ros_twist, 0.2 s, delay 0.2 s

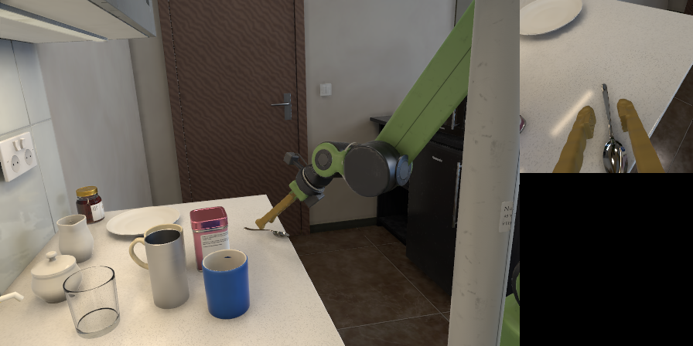R 527 357 42, 52 52 -68, 71 -71 1, 28. Camera -341 500 417, 95 -14 -28, -17 -98 -6

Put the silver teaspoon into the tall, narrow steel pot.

twist: {linear: {x: -0.003, y: 0.001, z: -0.028}, angular: {x: 0.00, y: 0.00, z: 0.00}}
gripper: {position: 0.028}
